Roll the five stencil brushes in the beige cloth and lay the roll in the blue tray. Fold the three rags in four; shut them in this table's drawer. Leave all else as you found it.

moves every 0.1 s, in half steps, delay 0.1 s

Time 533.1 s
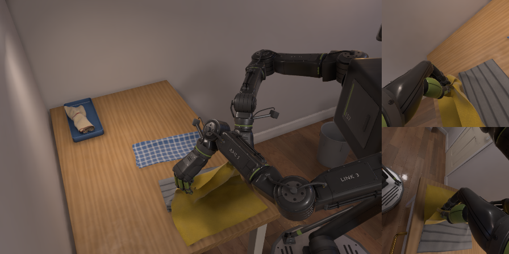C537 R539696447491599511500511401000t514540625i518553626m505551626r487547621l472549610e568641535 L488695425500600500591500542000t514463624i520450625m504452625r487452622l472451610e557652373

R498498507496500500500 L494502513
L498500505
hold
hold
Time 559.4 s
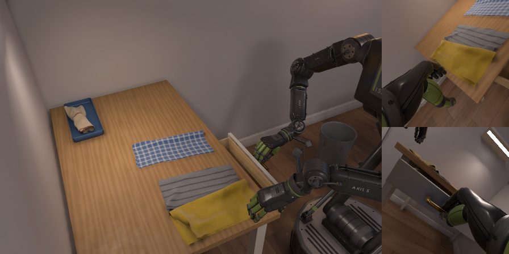C537 R571741499447579469433438459005t516537624i519557626m505557625r488555622l473552610e626675586 L552706406500599510600500500070t515496624i521411625m504411625r487410622l472410609e649656377

R534498510
R534498510
R531500507
R526500507
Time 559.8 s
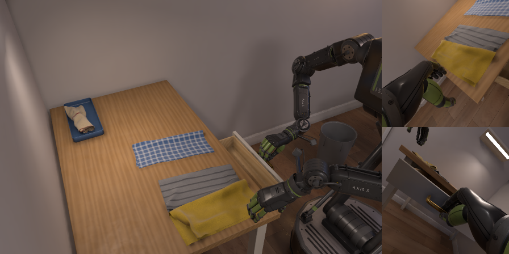C537 R576741501447579469433438459005t516537624i519557626m504557625r488555622l473552610e628674588 L552706406500600510600500500070t515496624i521411625m504411625r487410622l472410609e649656377

R521500505
R518500502
R513498499
R508498499
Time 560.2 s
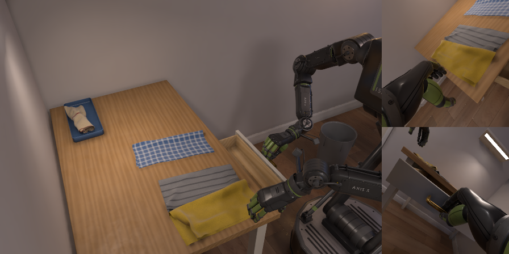C537 R579741503446578469433438459005t516537624i519558626m504557625r488556622l473552610e629673589 L552706406500600510600500500070t515496624i521411625m504411625r487410622l472410609e649656377

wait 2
R506498500
R508498499
R511498500
R513498501
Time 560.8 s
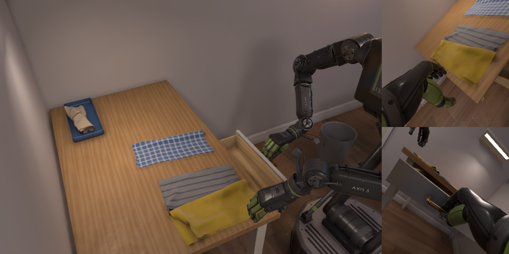C537 R579741503447579469433438459005t516537624i519557626m504557625r488555622l473552610e629673589 L552706406500599510600500500070t515496624i521411625m504411625r487410622l472410609e649656377

R516498502
R517498504
R519498503
R517498504
